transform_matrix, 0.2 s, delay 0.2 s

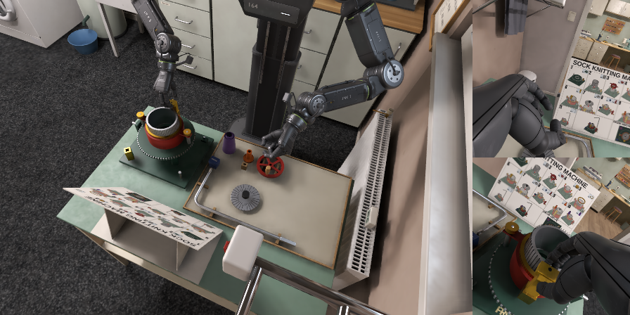R 431 -246 207, 3 19 -98, 100 -1 3, 21, tips 13 22 104, 19 55 105, 6 56 105, -9 36 47, -18 35 42. L 550 145 282, 37 -73 -57, -89 -45 1, 8, tips 14 -25 91, 15 -54 92, 5 -37 62, -8 -34 55, -18 -33 50. Base. Camera 1046 237 981, -52 -18 -83, -38 92 4
right matrix: 0.008 0.999 0.031 0.431 0.982 -0.014 0.189 -0.246 0.190 0.028 -0.981 0.207; gripper: 0.021; thumb: 0.013 0.022 0.104; index: 0.019 0.055 0.105; middle: 0.006 0.056 0.105; ring: -0.009 0.036 0.047; little: -0.018 0.035 0.042
left matrix: 0.263 -0.891 0.369 0.550 -0.507 -0.453 -0.733 0.145 0.821 0.006 -0.572 0.282; gripper: 0.008; thumb: 0.014 -0.025 0.091; index: 0.015 -0.054 0.092; middle: 0.005 -0.037 0.062; ring: -0.008 -0.034 0.055; little: -0.018 -0.033 0.050
base: 0.000 0.000 0.000

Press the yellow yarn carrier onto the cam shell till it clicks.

right matrix: 0.012 1.000 0.025 0.431 0.982 -0.016 0.188 -0.247 0.188 0.022 -0.982 0.209; gripper: 0.006; thumb: 0.016 0.051 0.092; index: 0.018 0.040 0.100; middle: 0.004 0.040 0.098; ring: -0.009 0.035 0.047
left matrix: 0.264 -0.891 0.368 0.552 -0.507 -0.453 -0.733 0.144 0.820 0.007 -0.572 0.281; thumb: 0.015 -0.025 0.091; middle: 0.005 -0.037 0.063; ring: -0.009 -0.034 0.055
